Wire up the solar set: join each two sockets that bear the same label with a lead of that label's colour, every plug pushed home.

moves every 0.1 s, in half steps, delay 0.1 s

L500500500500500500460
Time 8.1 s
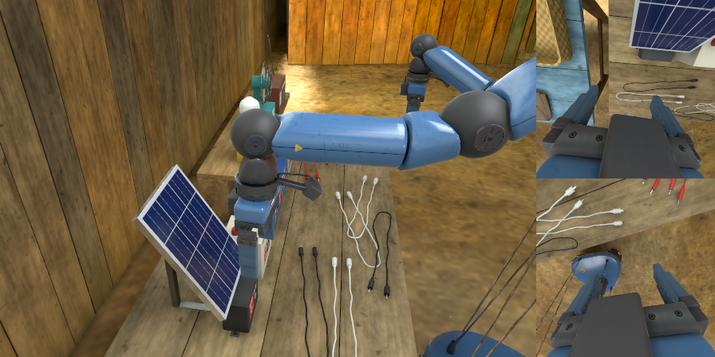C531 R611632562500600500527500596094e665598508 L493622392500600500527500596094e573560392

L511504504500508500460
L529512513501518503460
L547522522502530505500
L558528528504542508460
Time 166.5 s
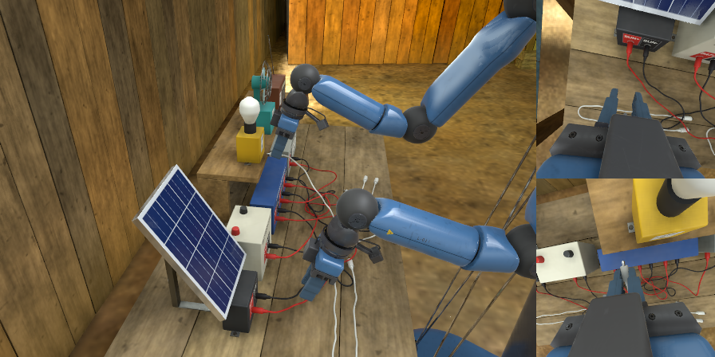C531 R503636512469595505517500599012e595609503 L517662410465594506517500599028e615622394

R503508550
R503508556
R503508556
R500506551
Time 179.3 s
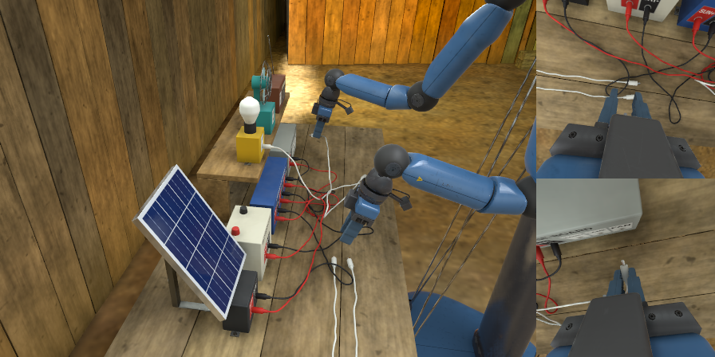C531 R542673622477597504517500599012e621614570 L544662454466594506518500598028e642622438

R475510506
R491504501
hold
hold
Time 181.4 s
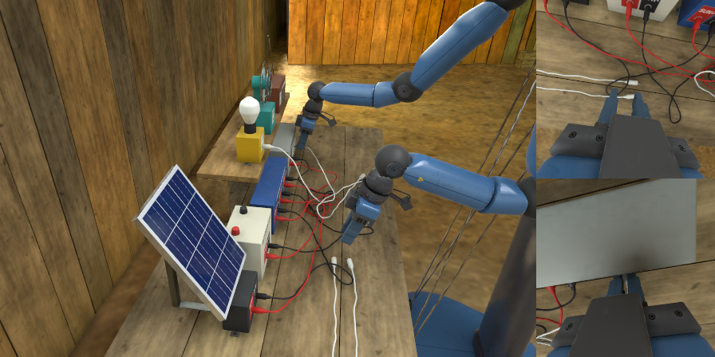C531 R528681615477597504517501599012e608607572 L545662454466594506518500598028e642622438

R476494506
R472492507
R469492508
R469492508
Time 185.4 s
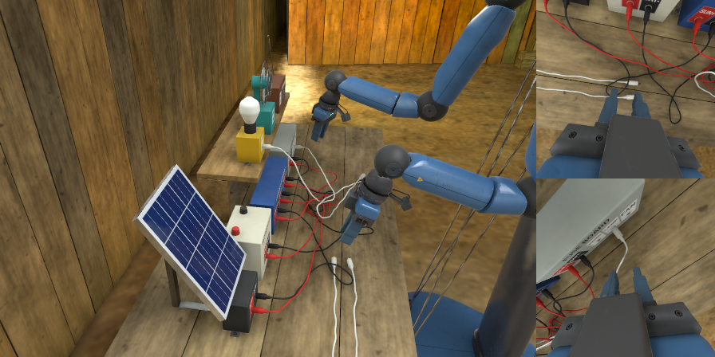C531 R544666603481597516565501576028e625618559 L544662454466594506518500598028e642622438

R538502467500552500500
R537502469500554500500
R537500469500554500500
R537502469500554500500
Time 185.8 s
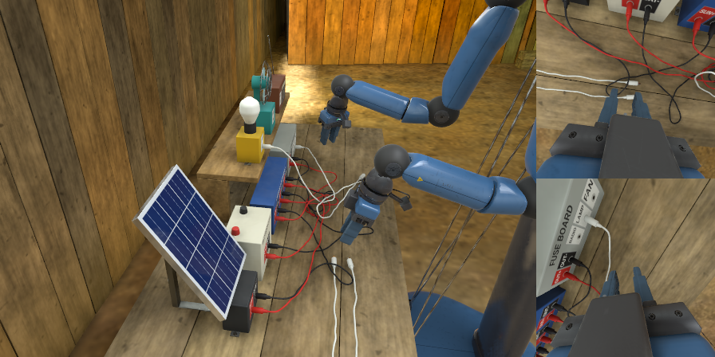C531 R552667596489597522590500543028e631620554 L544662454466594506518500598028e642622438

R535502470500552500500
R535502470498552499500
R537500469498554499500
R538500467500554500500
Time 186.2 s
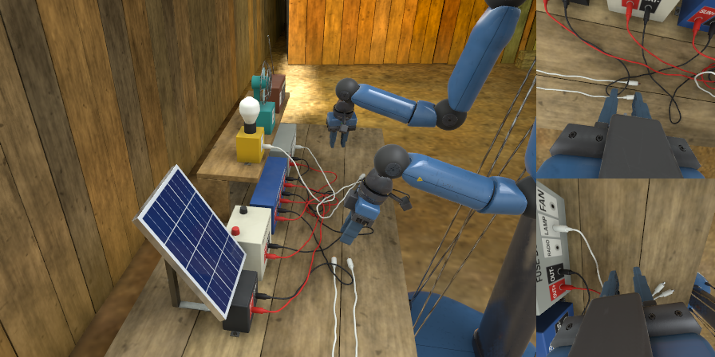C531 R560667589499597524600501503028e636621551 L544662454466594506518500598028e642622438

R535502468500552500500
R536502466500552500500
R538502465500554500500
R538502465498554499500
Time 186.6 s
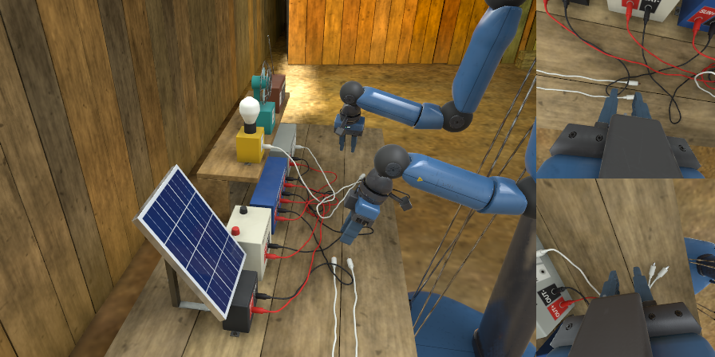C531 R568667582508597523593501463028e640622549 L544662454466594506518500598028e642622438

R539504463497554501500
R538506461495554502500
R541512460495552502500
R543518458497552501500
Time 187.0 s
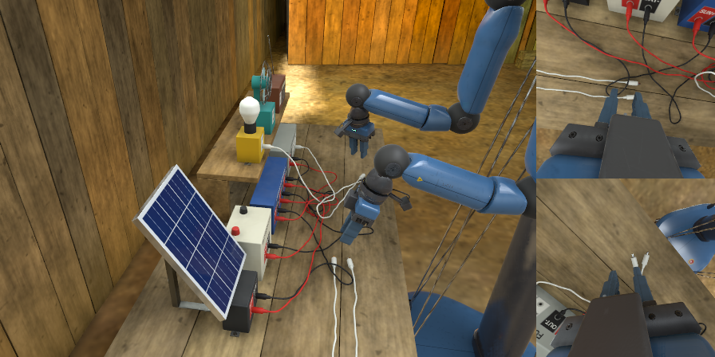C531 R577669573515598516570500429028e645622547 L544662454466594506518500598028e642622438

R539526463501548498500
R527536474504540495500
R514536486502526494500
R506528496501512498500
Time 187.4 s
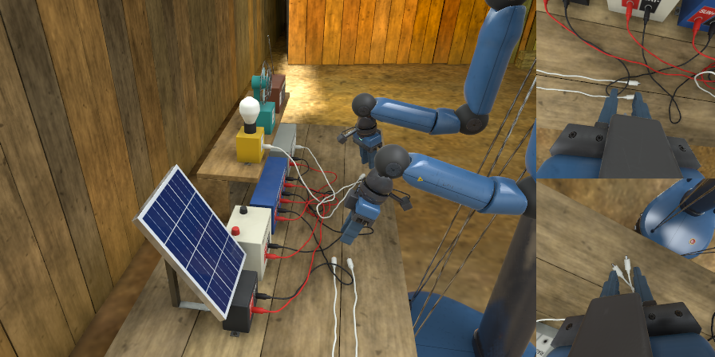C531 R585675566522597511543501410028e650623546 L545662454466594506518500598028e642622438

R500516500
hold
hold
hold
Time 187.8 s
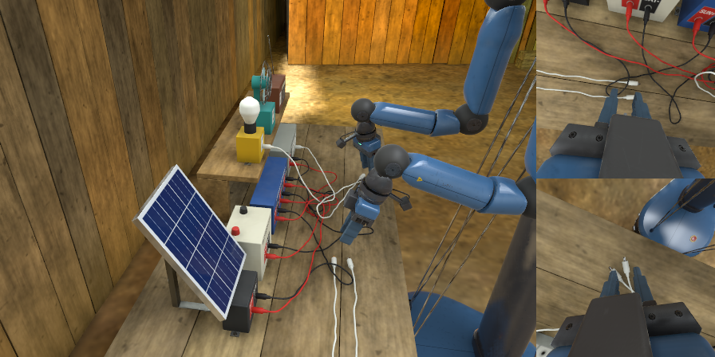C531 R585678566522597510540501408028e650623546 L544662454466594506518500598028e642622438

hold
R503516503498498499490
R505534504
R506542502499500502500
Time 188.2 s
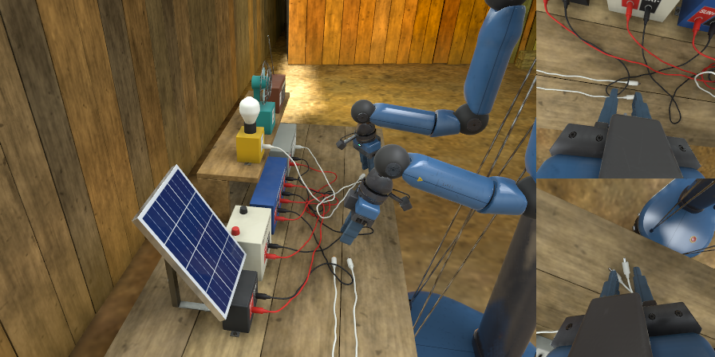C531 R585681567523597510541500409028e650623546 L544662454466594506518500598028e642622438

R506540502
R504532501
R500520500
R500510500
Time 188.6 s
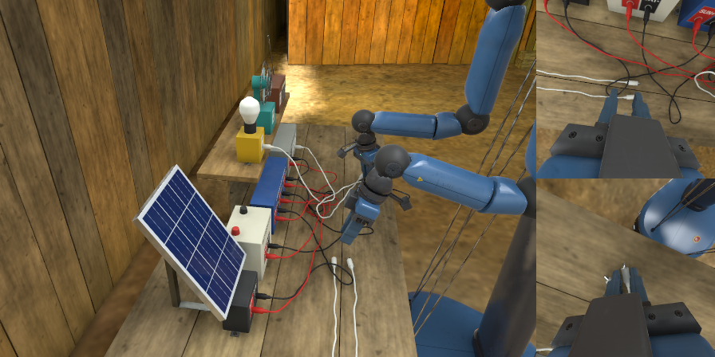C531 R586689567522597510541500409018e651623545 L544662454466594506518500598028e642622438

R498502499
R496500499
R492500497500500500482
hold
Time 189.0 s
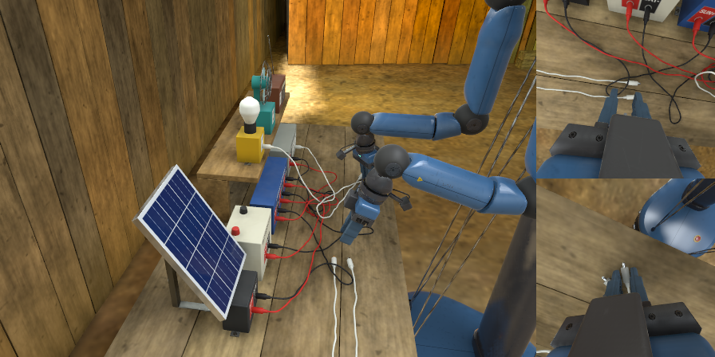C531 R586690567522597510541500409018e651623546 L544662454466594506518500598028e642622438

hold
R498498499
hold
hold
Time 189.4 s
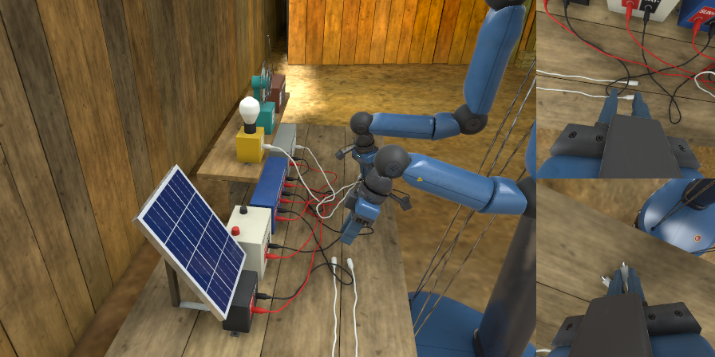C531 R585690566522597510541500409012e650623546 L544662454466594506518500598028e642622438

hold
R500478500500496500500
R500454500500488500500
R499444504500472500500
R495442507501458498500
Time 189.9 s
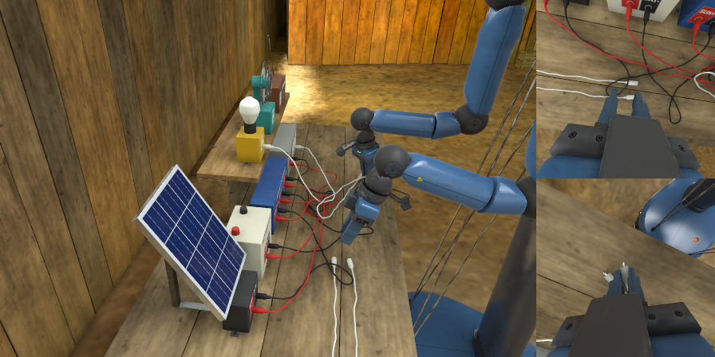C531 R585685567521597511545500410012e651623546 L544662454466594506518500598028e642622438

R489446513501450498500
R480454518500448500500
R474466524500448500500
R470474529500448500500
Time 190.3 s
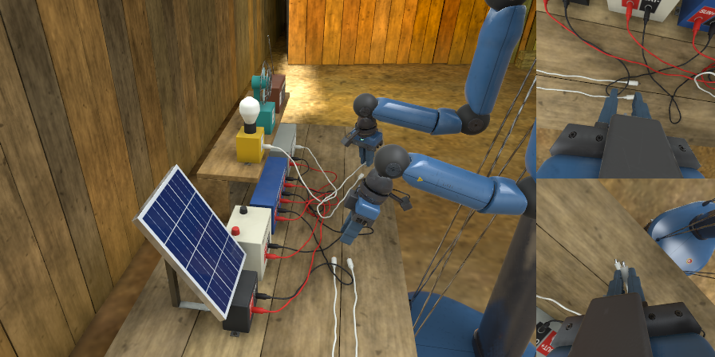C531 R582673569516597518574500432012e651623545 L544662454466594506518500598028e642622438

R467480531500448500500
R465486532500448500500
R467494531500448500500
R468496529502446501500
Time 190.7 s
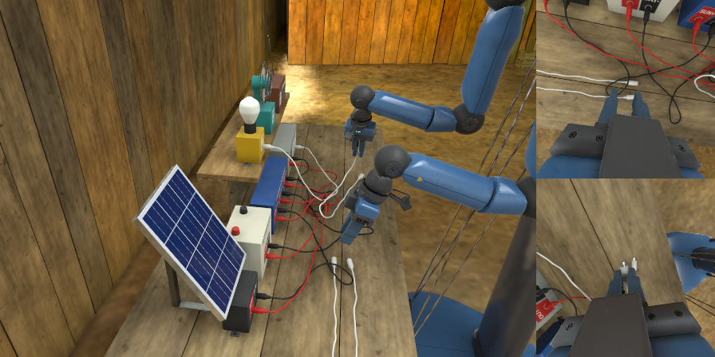C531 R575668576508597522594500467012e647623546 L544662454466594506518500598028e642622438

R468498529502446501500
R466502528500448500500
R466502528500448500500
R468502529500448500500
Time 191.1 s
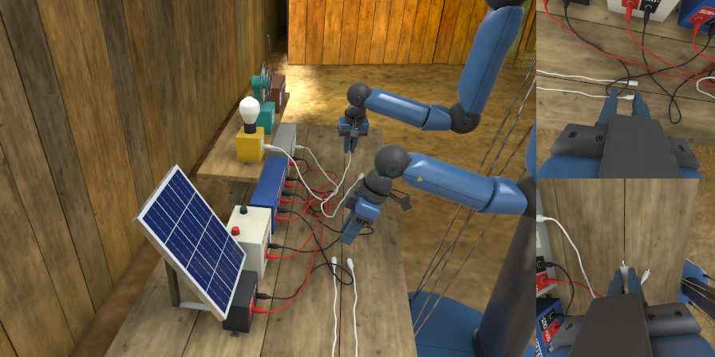C531 R567668582498597524600500507012e645622547 L544662454466594506518500598028e642622438

R469504527500448500500
R467504526500448500500
R467502526500448500500
R466502528500446500500
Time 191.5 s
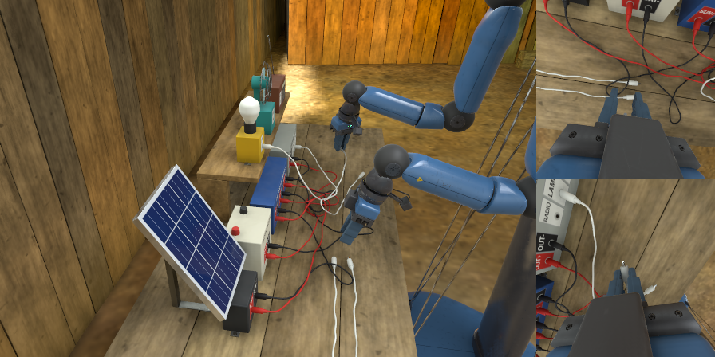C531 R560669589489597521589500546012e641622549 L544662454466594506518500598028e642622438

R466504528500446500500
R465504530500448500500
R463504531500448500500
R461504530500448500500
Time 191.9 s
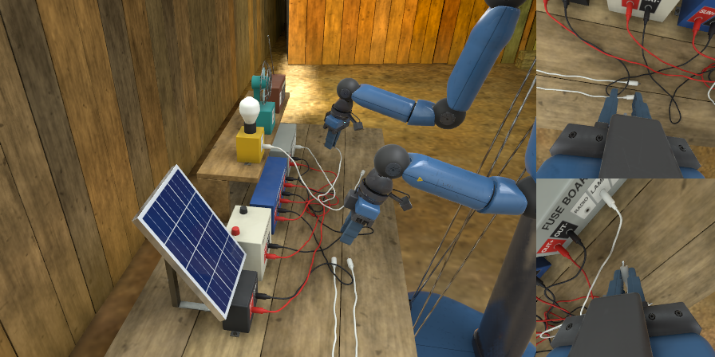C531 R552670595482597515563500578012e635621553 L544662454466594506518500598028e642622438

R457506531501448503500
R454508532499450502500
R451512533500462500500
R451514529502476501500
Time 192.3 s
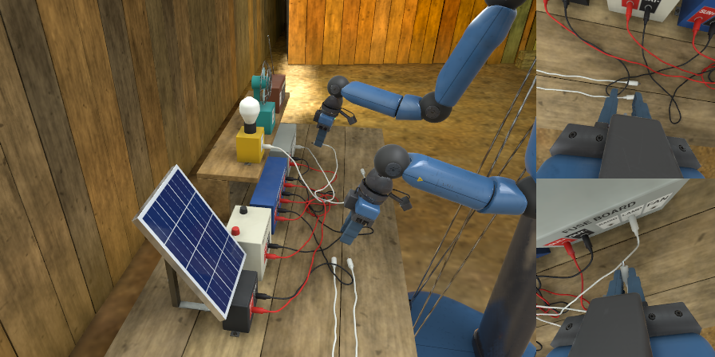C531 R542672602477597506528501596012e626618560 L544662454466594506518500598028e642622438

R464512517502488501500
R481508506
R491504501
hold
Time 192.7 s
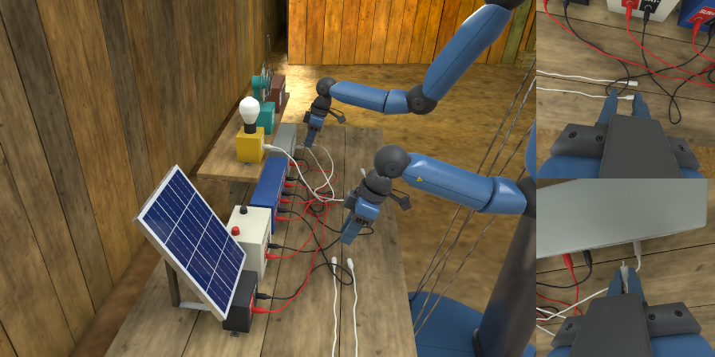C531 R534675606476597504516500599012e618614565 L544662454466594506518500598028e642622438

hold
hold
hold
R502506518
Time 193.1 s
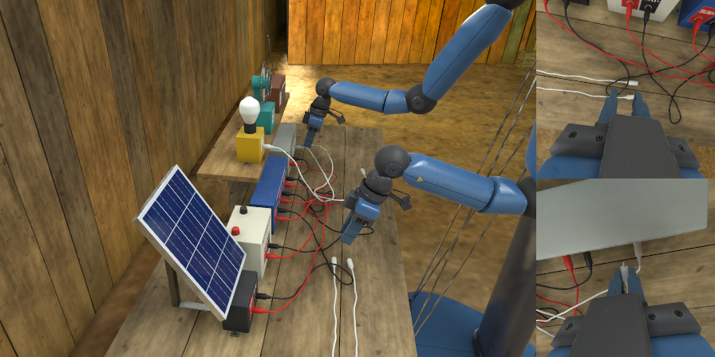C531 R534675606476597504517500599012e617614565 L544662454466594506518500598028e642622438

R503512537498500499500
R504516548
R503518555
R503518555
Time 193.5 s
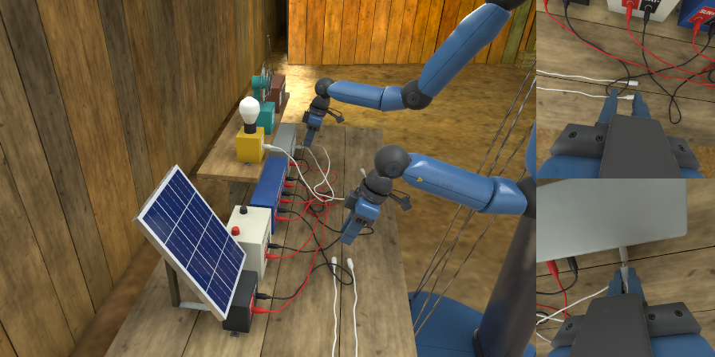C531 R534678615477597503516501599012e615612569 L544662454466594506518500598028e642622438

R500516551
R491510537501502498500
R482504519
R482500508
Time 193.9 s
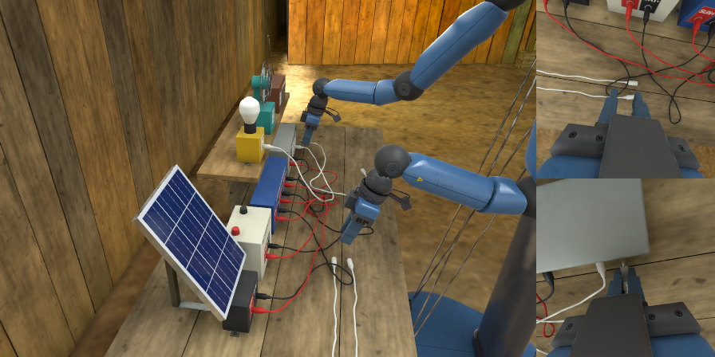C531 R533681624477597503517501599012e610607576 L544662454466594506518500598028e642622438

R484498503
R485498501
R486498503
R490498503
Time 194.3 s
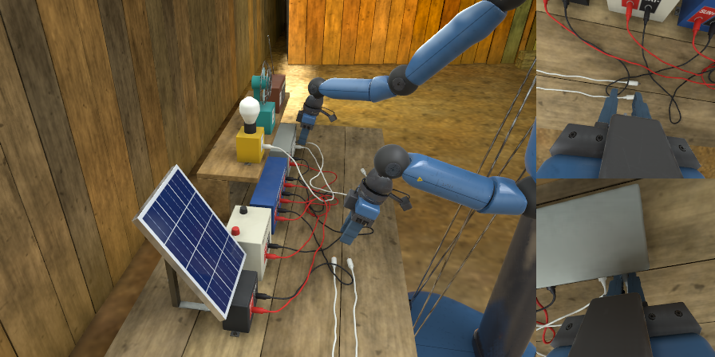C531 R530681625478597503517501598012e606603578 L544662454466594506518500598028e642622438

R493498502501500503500
hold
R493498502
R490498503
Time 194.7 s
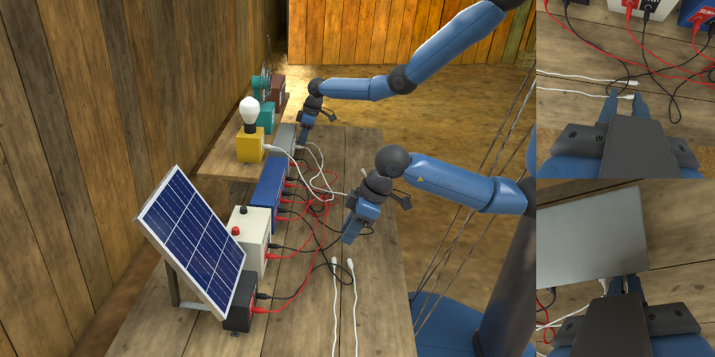C531 R530681625478597503517501598012e605603578 L545662454466594506518500598028e642622438

R483496505
R475494506
R467492507
R463490508
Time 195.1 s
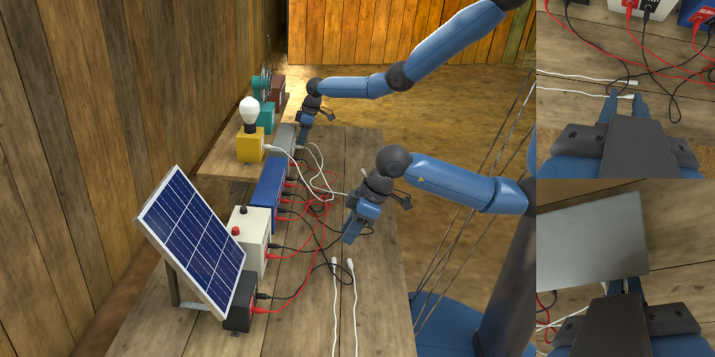C531 R529681625479598503518501598012e603600580 L545662454466594506518500598028e642622438

R467492507
R472494507
R488496504
R504498501
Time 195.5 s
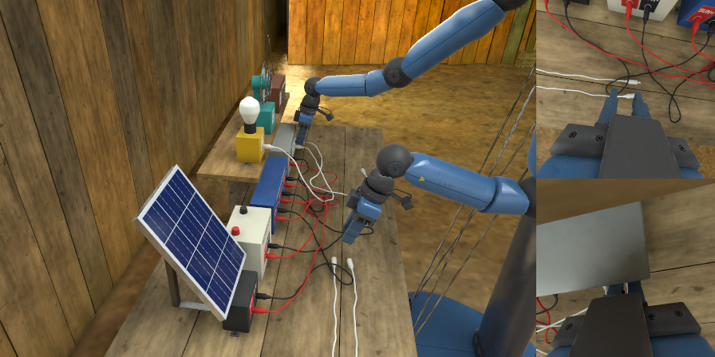C531 R528681625480598503518501598012e601598581 L545662454466594506518500598028e642622438

R504498500
hold
R501496498
hold
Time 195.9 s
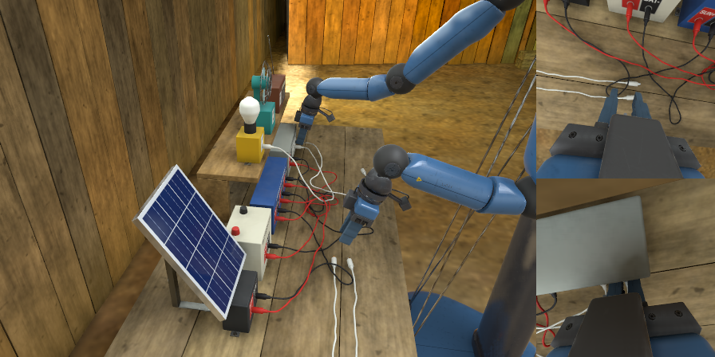C531 R528681625477597504517500598012e604602579 L544662454466594506518500598028e642622438

R500498500500500500500 B500500500
hold
hold
hold
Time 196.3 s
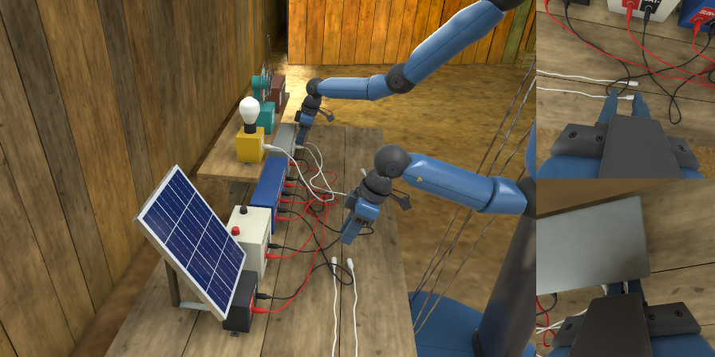C531 R528681625477597504518500598012e604602579 L544662454466594506518500598028e642622438

R500500500500500500516
hold
hold
hold
R503498499
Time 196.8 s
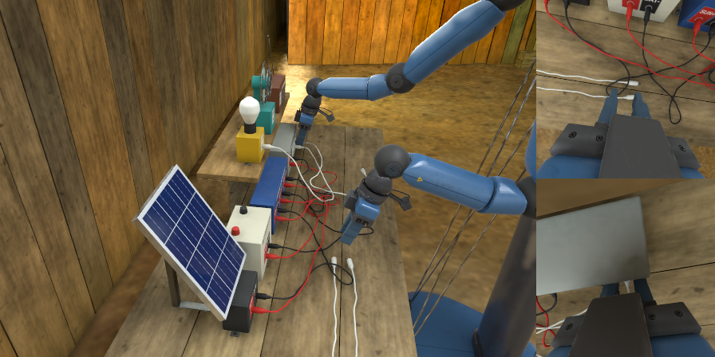C531 R528681625477597504518500598028e604602579 L544662454466594506518500598028e642622438

R507478498
R515452495
R533442480501508503500
R552444464501520503500
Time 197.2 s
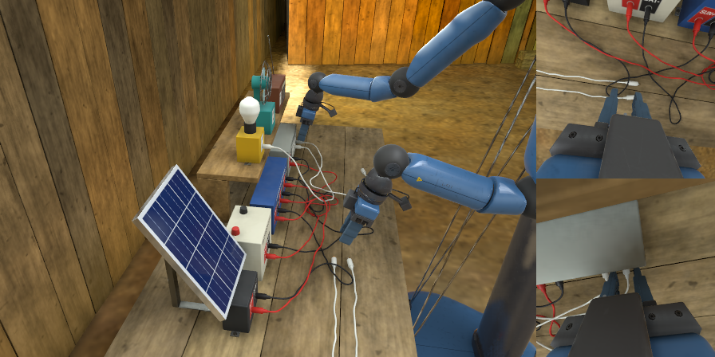C531 R530674625477597504518500598028e607604577 L544662454466594506518500598028e642622438

R564454449499532502500
R572474437499544502500
R578492433501552503500
R576500434501554503500
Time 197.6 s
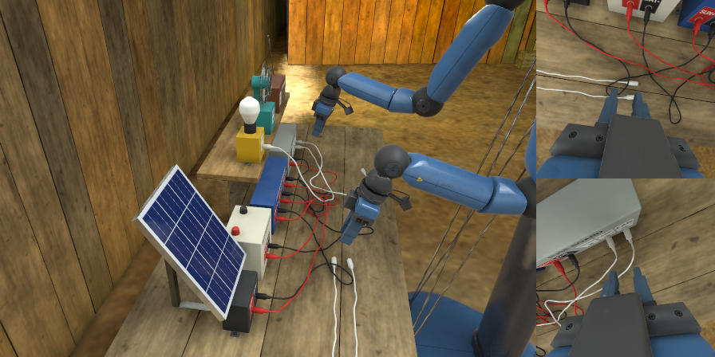C531 R545666613477597511545500589028e623616565 L544662454466594506518500598028e642622438

R572502437501556503500
R569504440501556503500
R569504440502554501500
R570504438502554501500
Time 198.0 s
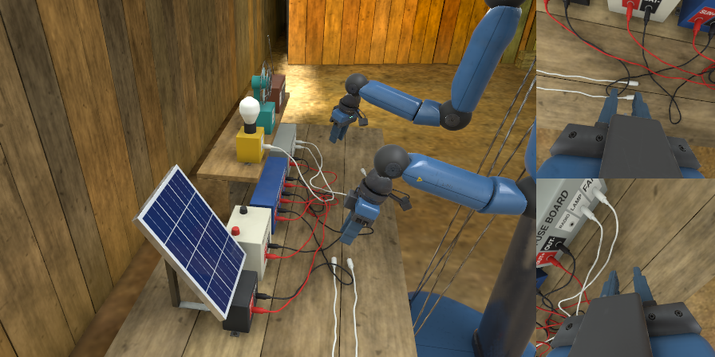C531 R561666599482596522578500563028e640622551 L544662454466594506518500598028e642622438

R572508437502554501500
R578514433502552501500
R572524437502548501500
R556540452502540501500
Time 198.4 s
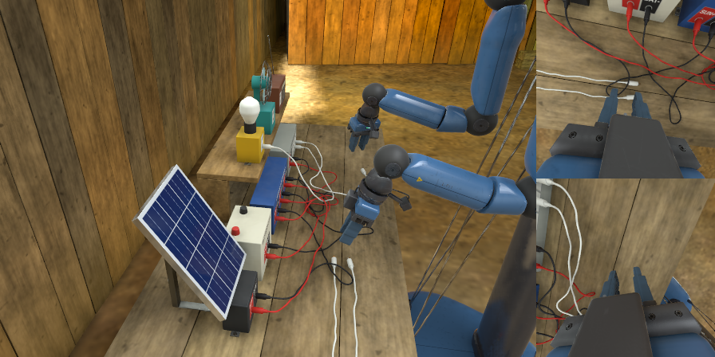C531 R578669584492595529596500527028e657623544 L544662454466594506518500598028e642622438

R535546470502528501500
R516536487
R503520497
R500508500
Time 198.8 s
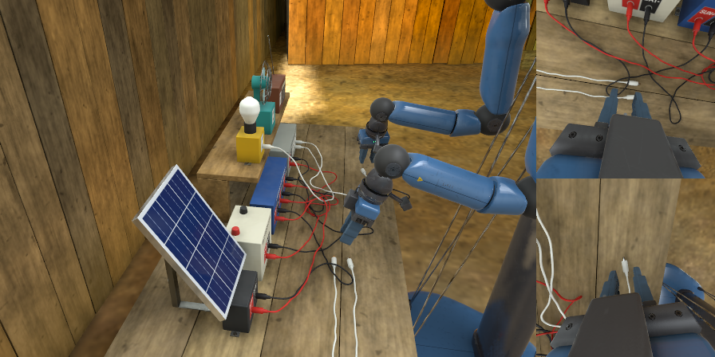C531 R585677579496595531599500511028e665622542 L544662454466594506518500598028e642622438

hold
hold
hold
hold
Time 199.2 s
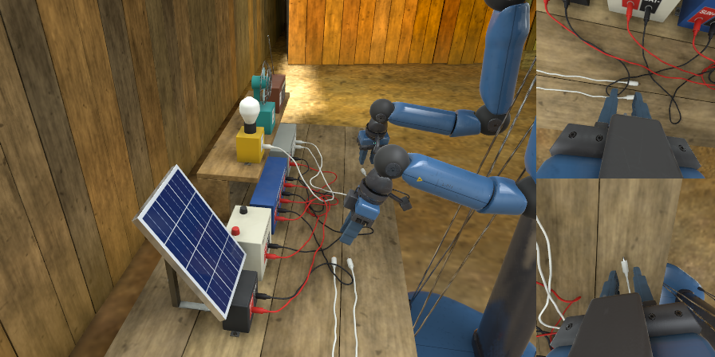C531 R585678579496595531599500511028e665622542 L544662454466594506518500598028e642622438

R497518503
R496536505498502499500
R497542503
R497540503
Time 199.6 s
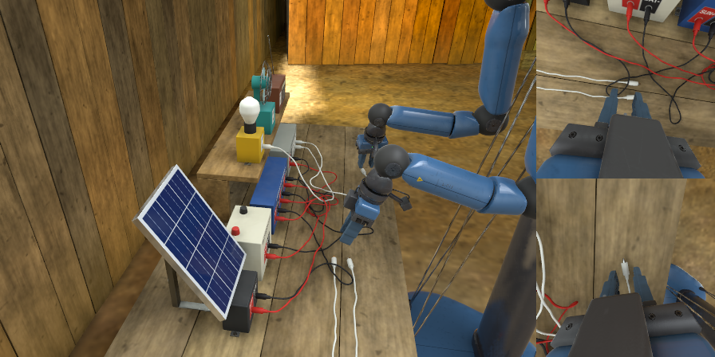C531 R584683580497595530599500510028e664622542 L544662454466594506518500598028e642622438

R499532502500500500500
R500522500
hold
hold
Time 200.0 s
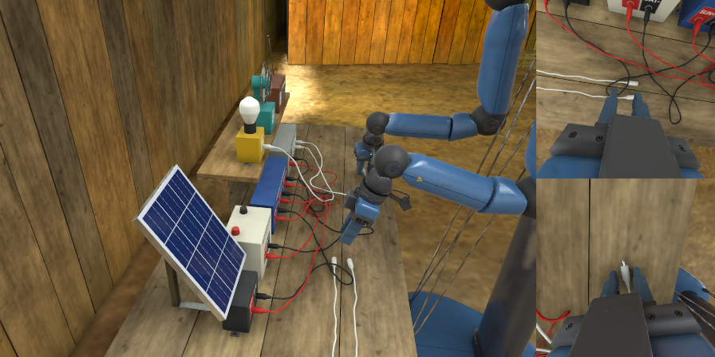C531 R584689580497595530600500510028e662622543 L544662454466594506518500598028e642622438

R500500500500500500472
hold
hold
hold
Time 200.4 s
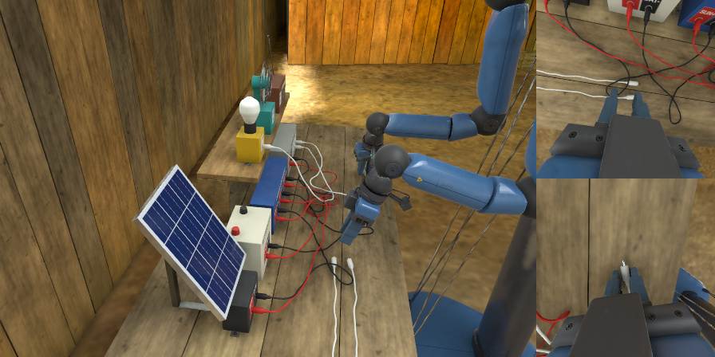C531 R584690580497595530600500510013e662622543 L544662454466594506518500598028e642622438

hold
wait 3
R500472500500496500500
R498440499500490500500
R487414501500476500500
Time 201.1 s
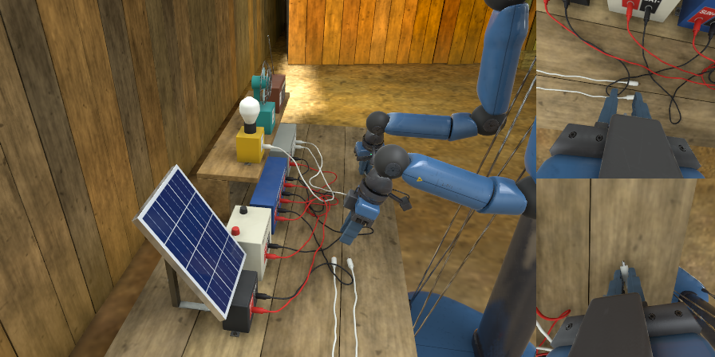C531 R583687580497595530599500511012e663622543 L544662454466594506518500598028e642622438

R470398506500462500500
R445402510500452500500
R427414513501448498500
R413430517501446498500
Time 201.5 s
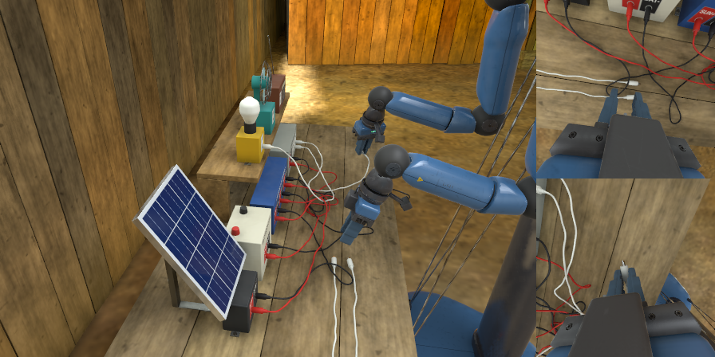C531 R577666581488595528593500537012e660622543 L544662454466594506518500598028e642622438

R408444517500446500500
R408452517499446502500
R409454515500446500500
R406452517500446500500
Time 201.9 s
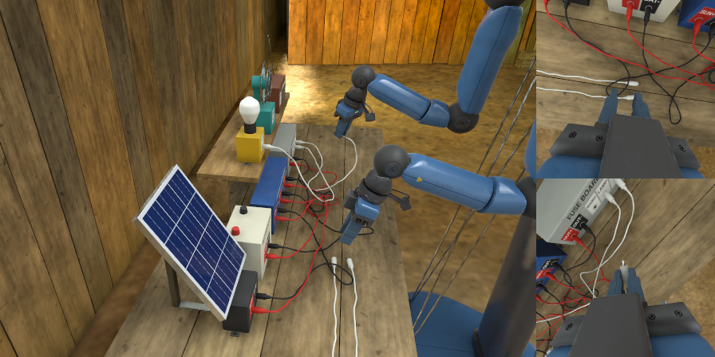C531 R557653584478595521570500572012e642622548 L544662454466594506518500598028e642622438

R402450517499446502500
R398450518500448500500
R395450519502452501500
R404458518501466503500
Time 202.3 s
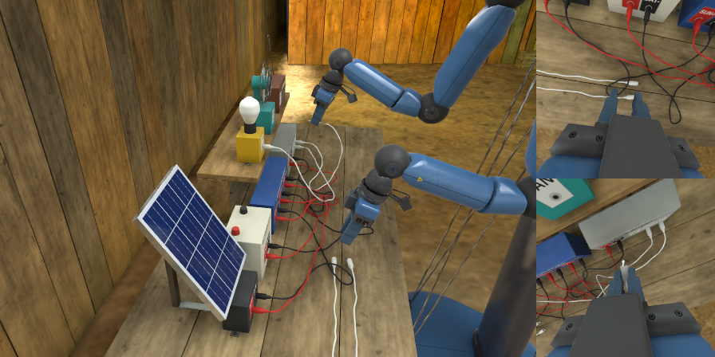C531 R535642588472595510535500594012e621617557 L544662454466594506518500598028e642622438

R420470513499480502500
R448484508
R475494506500498500500
R491500501
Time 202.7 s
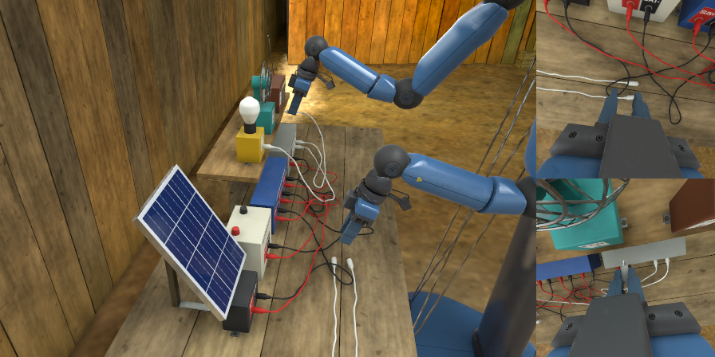C531 R517635591470595505517500599012e605608563 L544662454466594506518500598028e642622438

hold
hold
hold
hold
R497504486
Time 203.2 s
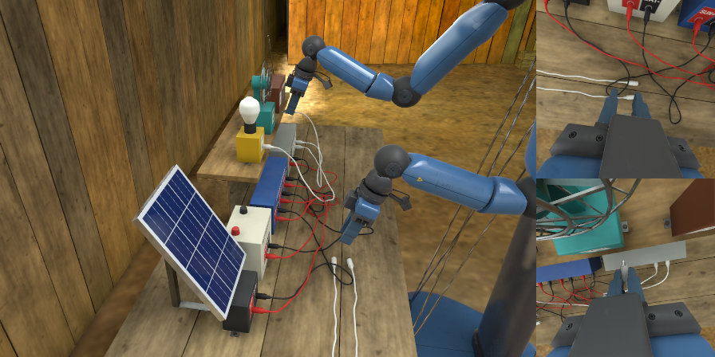C531 R516636591470595505517500599012e604607563 L544662454466594506518500598028e642622438

R490510469
R485512460
R480512461
R480508473
